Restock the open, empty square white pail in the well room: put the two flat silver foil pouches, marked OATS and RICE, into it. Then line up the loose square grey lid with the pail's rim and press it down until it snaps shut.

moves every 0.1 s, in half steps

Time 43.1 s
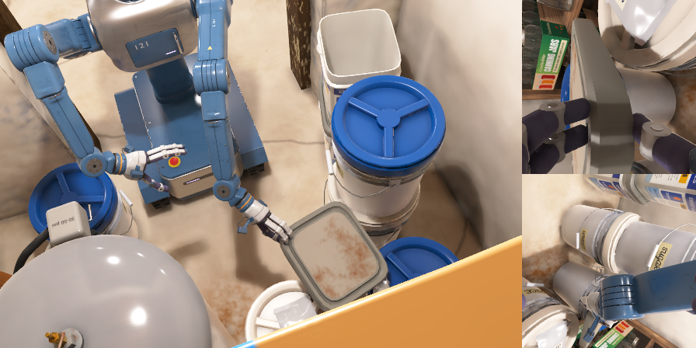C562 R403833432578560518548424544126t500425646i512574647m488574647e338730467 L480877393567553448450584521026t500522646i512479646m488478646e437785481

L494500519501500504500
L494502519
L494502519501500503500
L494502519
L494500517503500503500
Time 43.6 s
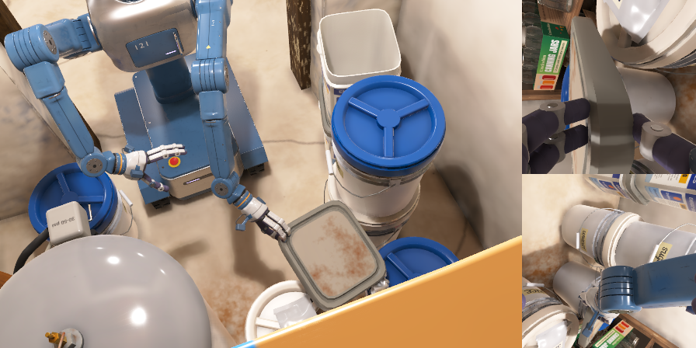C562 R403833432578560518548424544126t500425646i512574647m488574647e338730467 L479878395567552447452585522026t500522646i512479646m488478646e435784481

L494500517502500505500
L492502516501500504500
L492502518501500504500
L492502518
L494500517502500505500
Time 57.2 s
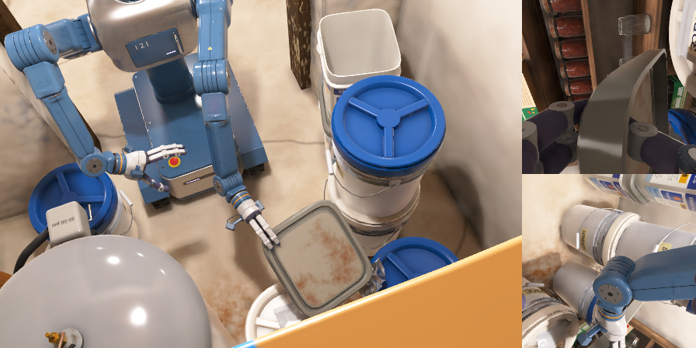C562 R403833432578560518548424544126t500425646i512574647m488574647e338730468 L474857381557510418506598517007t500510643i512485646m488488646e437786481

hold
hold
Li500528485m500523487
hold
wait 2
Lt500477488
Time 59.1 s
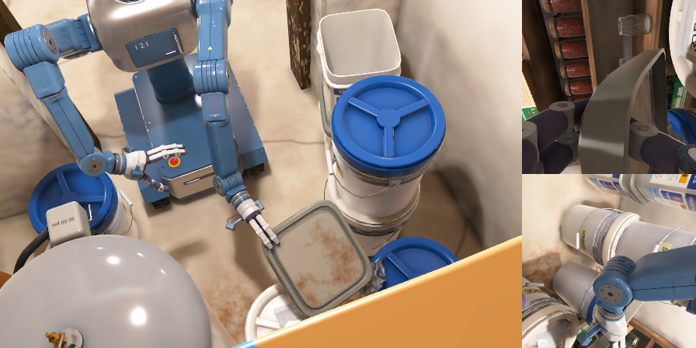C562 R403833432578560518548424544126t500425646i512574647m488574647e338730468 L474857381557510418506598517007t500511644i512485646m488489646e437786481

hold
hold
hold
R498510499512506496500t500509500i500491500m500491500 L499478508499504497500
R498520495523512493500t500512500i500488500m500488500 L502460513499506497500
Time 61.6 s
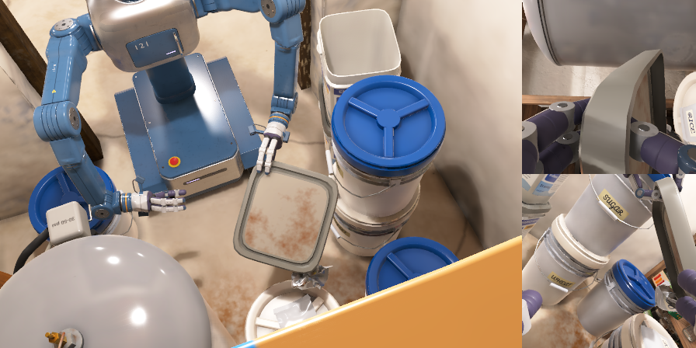C562 R403862422598514511518430431105t500438646i512561647m488561647e338776445 L470830428471507404502600506007t500511644i512485646m488489645e487749513

R500522494528516493500 L501486558499530502500
R501522492528516493500 L501488558499530504500
R503520491530514493500 L501488558499530504500
R506518489530514493500 L503488560499530502500
R506518487528514493500 L503488560499530502500
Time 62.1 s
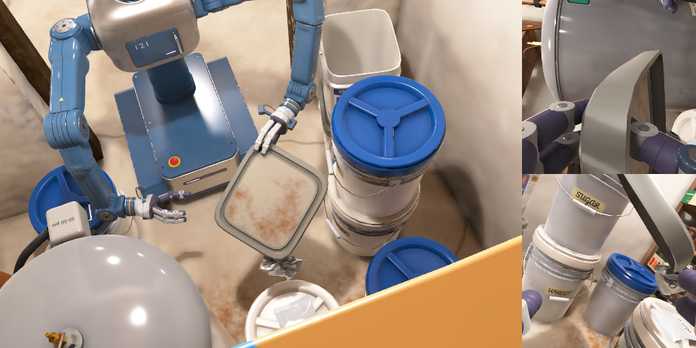C562 R404868419600506501504450414105t500438646i512561646m488561646e340785444 L469827442446505416499600507007t500511644i512485646m488489645e502753533

R506516487528516493500 L503488560499530502500
R507514486528514493500 L503490560501530504500
R510514484530514493500 L502488562501530504500
R510512484530514493500 L502488562501530504500
R510510484527516495500 L500486561501530504500t500479490i500529483m500524485
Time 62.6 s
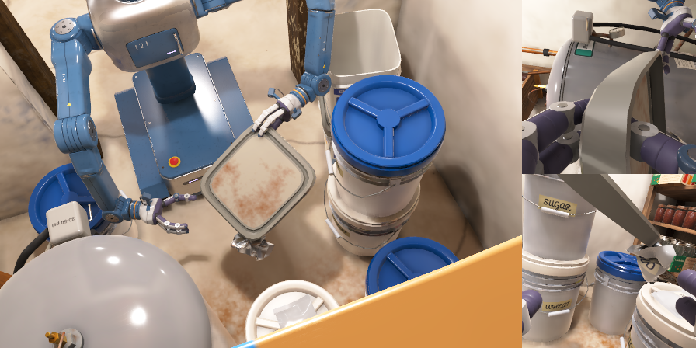C562 R407872414599501490490474404105t500438646i512561646m488561646e343792445 L467825457426504433497600509007t500511644i512485646m488489645e509759549

R510512482527516495500 L500486563501530504500
R512512483528514493500 L501488559501528504500
R512510483528514493500 L503492541499518502500
R511508485527514495500
R507506492518510498500
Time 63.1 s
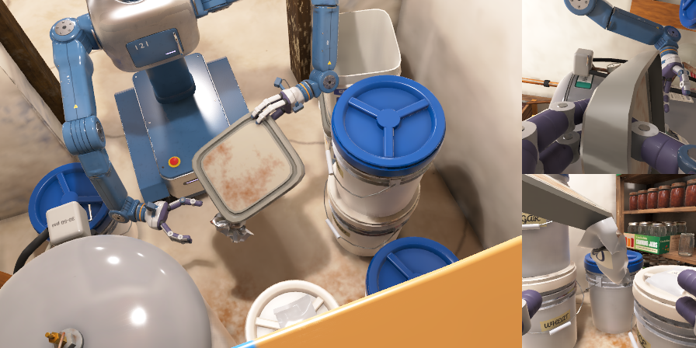C562 R410875408597499478478499403105t500438646i512561646m488561646e347797446 L467824465416503446497599510007t500511644i512485646m488489645e511762555

L501494509497500501500
L501494509
hold
L503496510497500501500
hold
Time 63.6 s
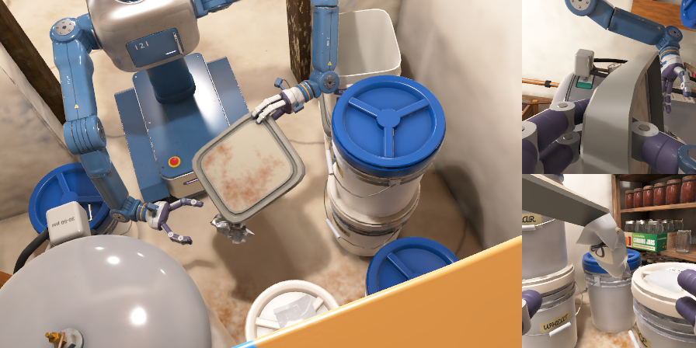C562 R410875408597500477477500403105t500438646i512561646m488561646e347797446 L467824465416502446496599510007t500511644i512485646m488489645e511761554

L501494509
hold
hold
hold
hold
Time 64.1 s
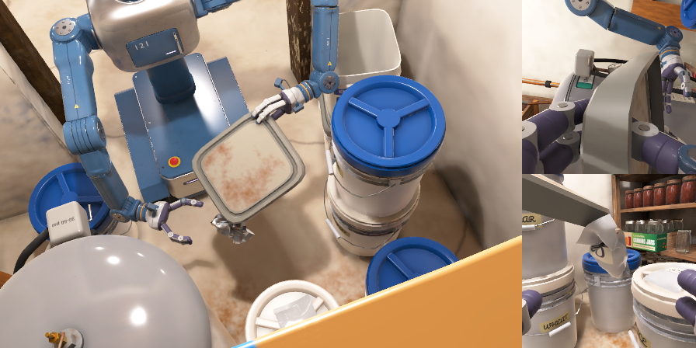C562 R410875408597500477477500403105t500438646i512561646m488561646e347797446 L467824465416502446496599510007t500511644i512485646m488489645e511761554

hold
hold
hold
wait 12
R502496501t500501500i500498500m500498500
R520496496t500505500i500497500m500497500
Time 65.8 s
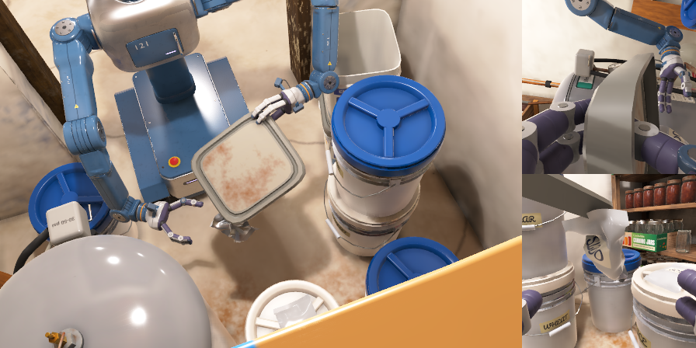C562 R410875408597500477477500403104t500439646i512560646m488560646e348797446 L467824465416502446496599510007t500511644i512486646m488490645e511761554

R539494490t500513501i500491501m500491501
R553494488t500505501i500495501m500495501
R553492488t500512501i500489501m500489501
R553492488t500494499i500503500m500503500
R551494488t500496498i500502499m500502499 Lt500477489
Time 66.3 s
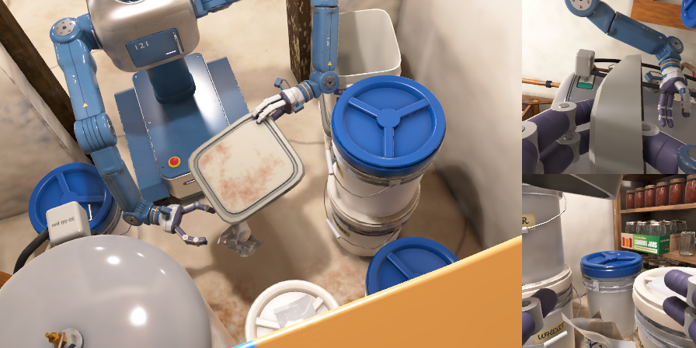C562 R423874404597500477477500403084t500450647i512551648m488551648e355798449 L467824465416502446496599509007t500512645i512487645m488491644e511761554

R544494490t500495499 L501496509499500502500
R538494494
R531496496
R528496497
R526496498
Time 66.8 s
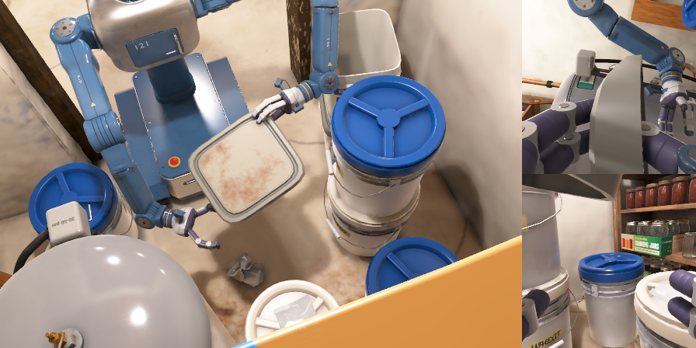C562 R433874402597500477477500403093t500444646i512554646m488554646e360801451 L467824466416501446495599509007t500512645i512487645m488491644e511761553

R523496500
R515496501
hold
hold
hold
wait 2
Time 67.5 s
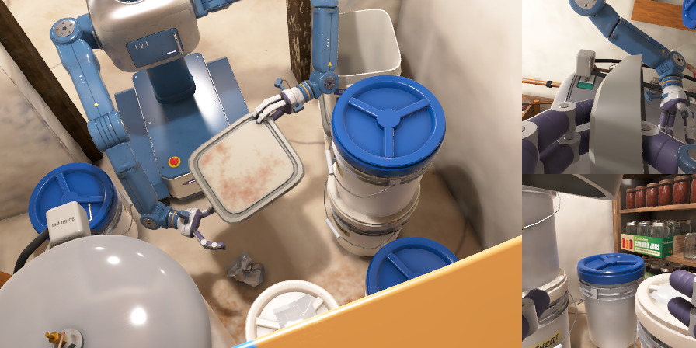C562 R436874401597500477477500403093t500444646i512554646m488554646e362802452 L467824465416501446495599509007t500512645i512487645m488491644e511761553

R482494509t500512500i500488500m500488500
R462494512
R442494516i500489500m500489500
R428492520t500505499 L501494504500498500500
R426482523500502500500t500501500i500494500m500494500 L499496489498494499500
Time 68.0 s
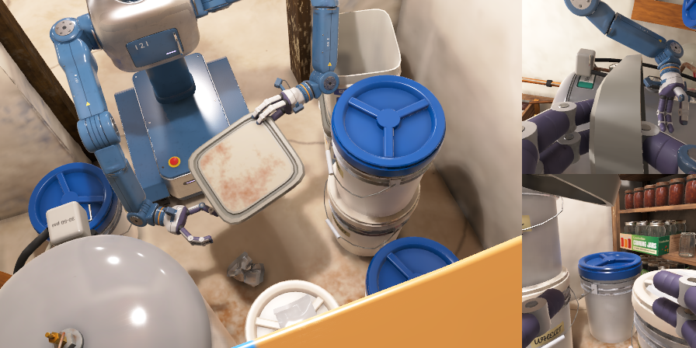C562 R423873404597500476476500403067t500457646i512541647m488541647e357798449 L467824465416501445495599510007t500512645i512487645m488491644e511761553

R432472525501506503500t500497500i500499500m500499500 L495498471496488499500
R447456524502510507500t500501500i500499500m500499500 L491502446496480499500t500476488
R459444526503514510500i500501500m500501500 L489504427495474496500
R468430527504518512500i500501500m500501500 L490504418495472496500
R473420529506520513500 L489504414492470497500
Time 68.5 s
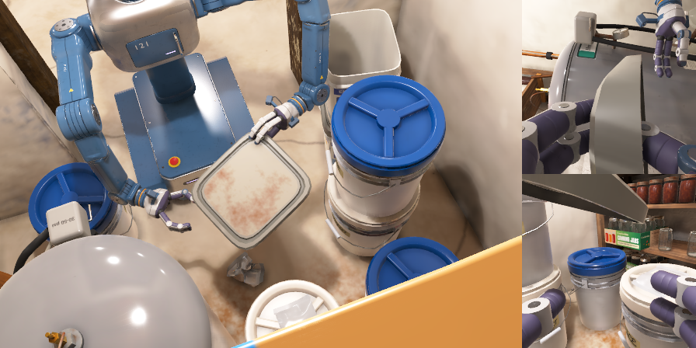C562 R412862409594507466466500406066t500457646i512540647m488540647e351778447 L465825449426502432496600506007t500512645i512487645m488491644e504755535

R478416528506522513500 L491506416492472497500
R480418529506522513500 L491508415492472497500
R483434524504518512500 L493510415494474498500
R487452519503512510500 L496512418494476498500
R492474510 L501516418494478498500
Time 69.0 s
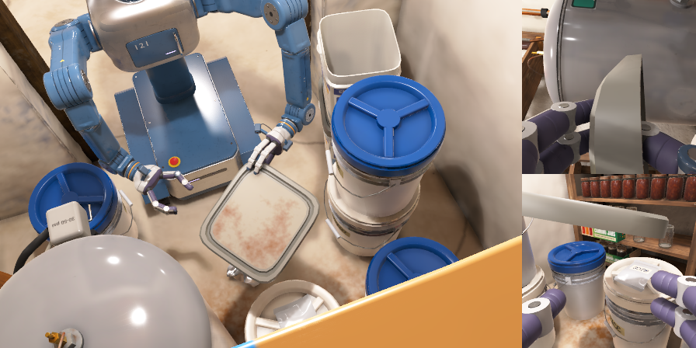C562 R407844415585520450449500414066t500458646i512540646m488540646e353753455 L464829424444499417498600501007t500512645i512487645m488491644e488754511

L503518418494480498500
R499498502 L505522417496480499500
L506524420496482499500
L509526418496484499500
L511526417496486499500
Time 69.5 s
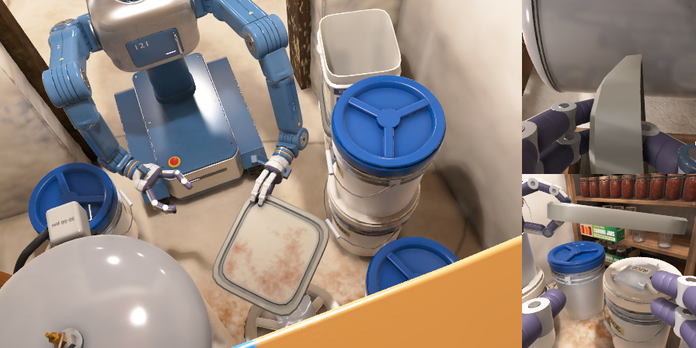C562 R407844415585520451450500414066t500458646i512540646m488540646e353751456 L466835404456498410499600498007t500512645i512487645m488491644e475764496

L512526422496486499500
L513528420496486499500
L512528422496486499500
L511526424496488499500
L510520440496490499500
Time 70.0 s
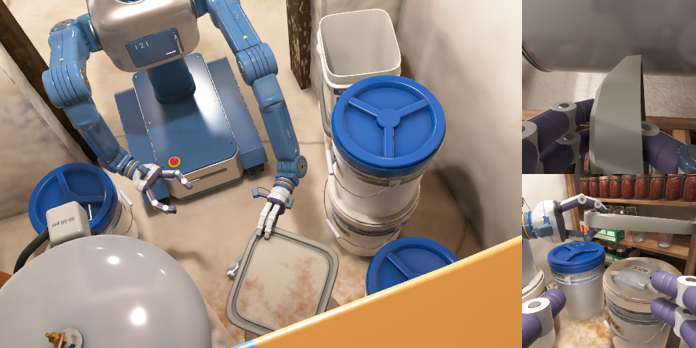C562 R407844415585520451450500414066t500458646i512540646m488540646e353751456 L469844381466496406500600496007t500512645i512487645m488491644e468782488

L507512460496492499500t500475487m500522487
L502502482498494499500
L499496497
hold
hold
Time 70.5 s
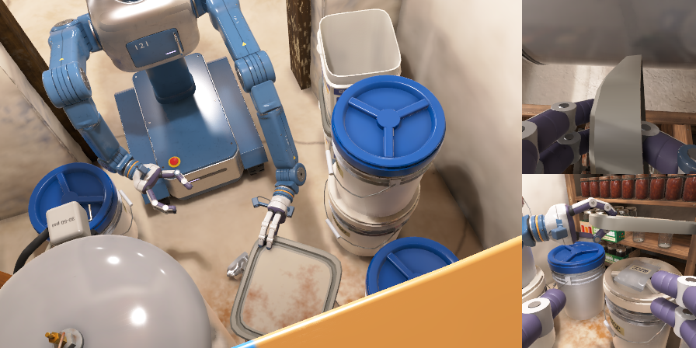C562 R407844415585520451450500414066t500458646i512540646m488540646e353751456 L470845376469496405500600496007t500512645i512487645m488491644e466789488

hold
L498494506499500497500
L500494506
hold
L498496506
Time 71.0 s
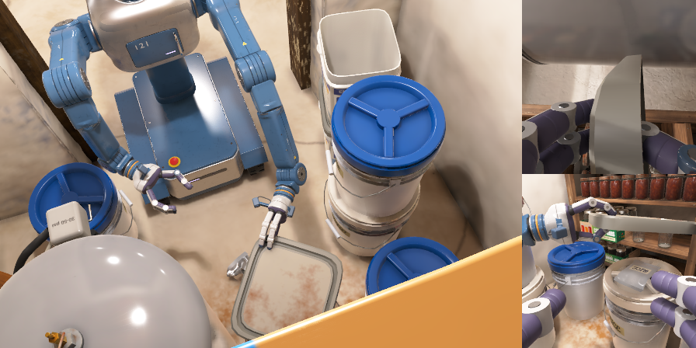C562 R407844415585520451450500414066t500458646i512540646m488540646e353752456 L471845376469496405501600496007t500512645i512487645m488491644e466789488

hold
hold
hold
R499504504 L497500508
R499514504e506534494 L497510508e497558501
R499528502e506546496 L498524506e497572501
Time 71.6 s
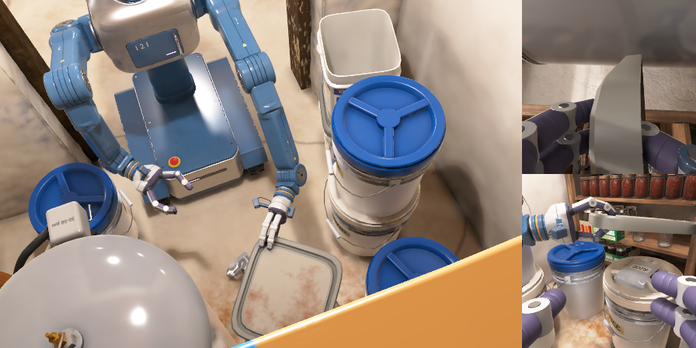C562 R407847415585520451450500414066t500458646i512540646m488540646e353753455 L471848376469496405501600496007t500512645i512487645m488491644e466791488

R501538503e506558496 L498536506e497584501
R499548502e505566491 L496546505e497594503
R499556502e506574487 L496554507e497604503
R499552502e506570489 L496548505e497598503
R499544504e504562493 L498540506e497588503
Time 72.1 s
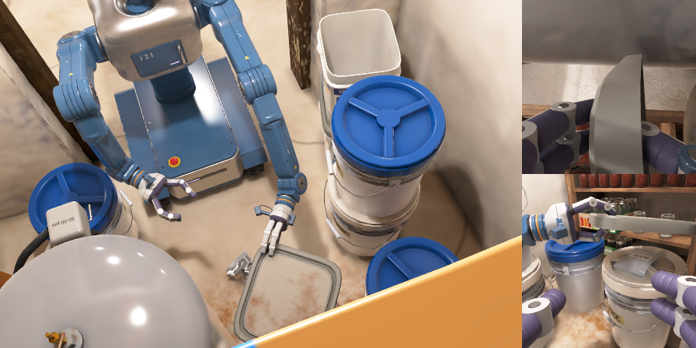C562 R407860415585520451450500414066t500458646i512540646m488540646e353766455 L471861376469496405501600496007t500512645i512487645m488491644e466804488

R499540504e504558495 L497536508e497584503
R499540502e504558495 L497538508e497584503
R499542502e504560495 L498540506e497586503
R499544502e504562493 L498544506e497590503
R499544504e504562493 L498540506e497588503
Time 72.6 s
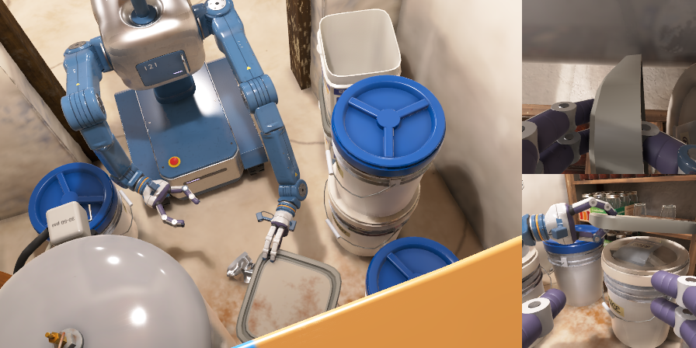C562 R407871415585520451450500414066t500458646i512540646m488540646e353778455 L471873376469496405501600496007t500512645i512487645m488491644e466816488

R499542504e504562493 L496540507e497586503
R499538502e504558495 L496536505i500526485m500521488e497580503
R499540502e504560495 L498538506e497584503
R499544502e504564495 L498542506e497586503
R499544502e504562493 L498542506e497586503
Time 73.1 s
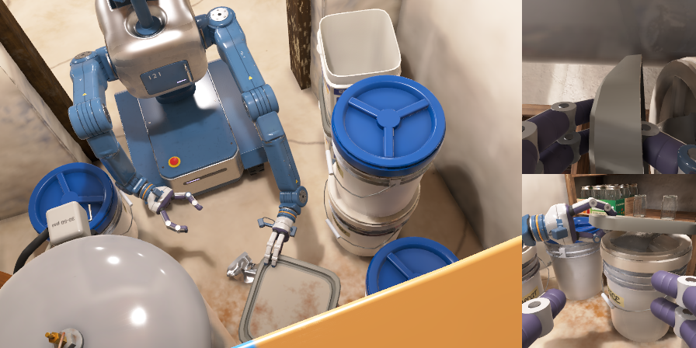C562 R407883415585520451450500414066t500458646i512540646m488540646e353789455 L471884376469496405501600496007t500512645i512487645m488491644e466828488

R499540502e504558493 L496536505e497580503
R499532502e503550497 L498526506e497570501
R499520502e503538499 L498516506e497558501
hold
hold
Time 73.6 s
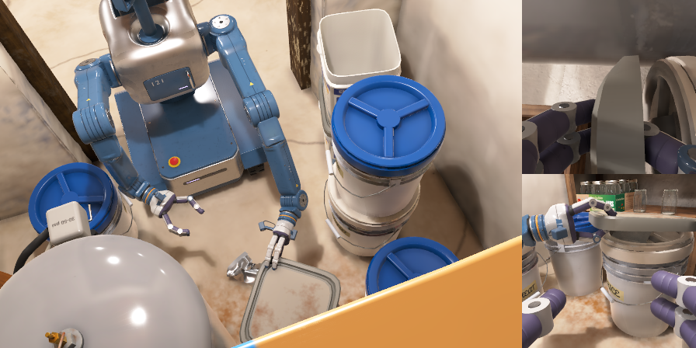C562 R407889415585519451450500414066t500458646i512540646m488540646e353796456 L471890376469496405501600495006t500512645i512487645m488490644e466835488

hold
hold
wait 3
L497496509502498501500
L495494515
L493492514502500501500
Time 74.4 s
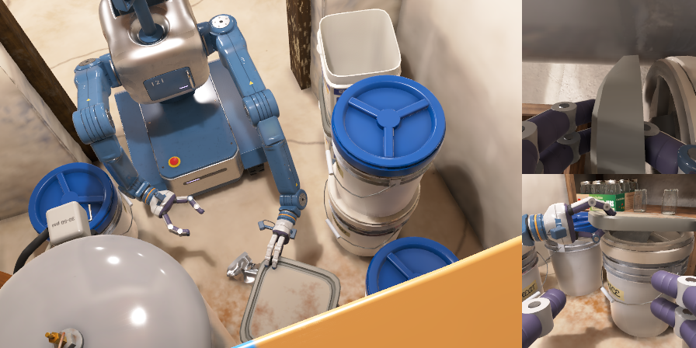C562 R407889415585520451450500414066t500458646i512540646m488540646e353797456 L471890377470496405501600496006t500512645i512487645m488490644e466833488

L495494515
L495496515502500501500
L495494515
L495494513501500503500
L495494513
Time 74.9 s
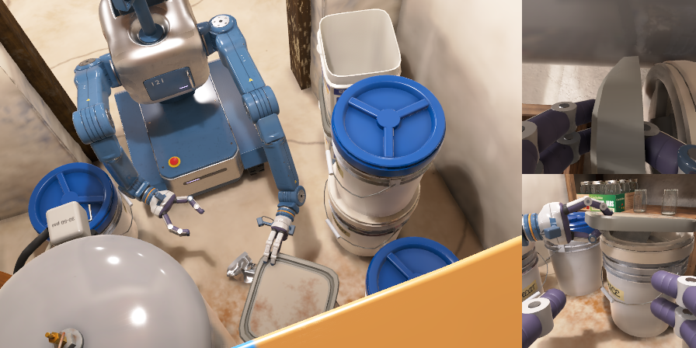C562 R407889415585520451450500414066t500458646i512540646m488540646e353797456 L470889380470497405500600497006t500512645i512487645m488490644e466830488

L495492515502500501500
L495492515
L495494515502500501500
L494494513
L493494514
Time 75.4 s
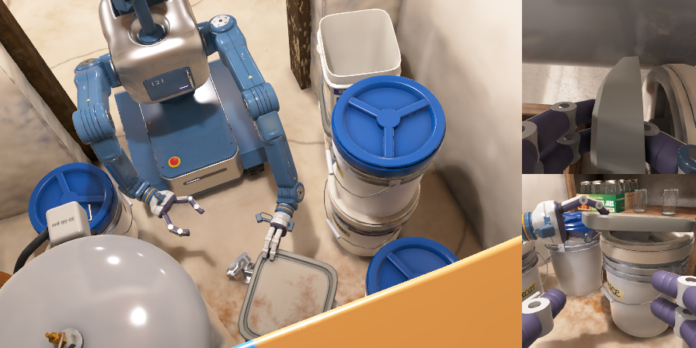C562 R407889415585520451450500414066t500458646i512540646m488540646e353797456 L469888382470498405499600498006t500512645i512487645m488490644e466826488

L495494515502500501500
L495494513
L495492513
L495494513502502501500t500474486i500525486
L495494513
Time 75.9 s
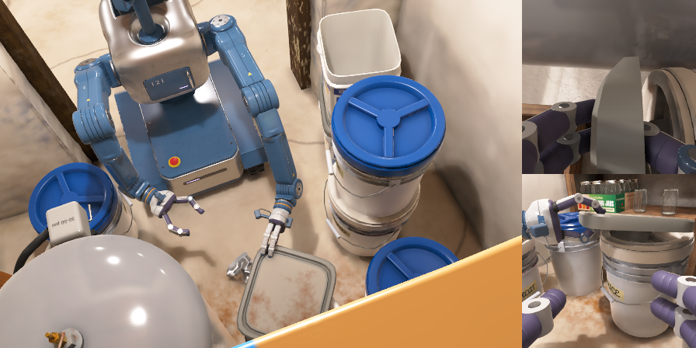C562 R407889415585520451450500414066t500458646i512540646m488540646e353797456 L468888385470498405499600499006t500512645i512487645m488490644e466823488

L495494513501500503500
L495492515
L495492515502500501500
L495492513
L498492512502502501500
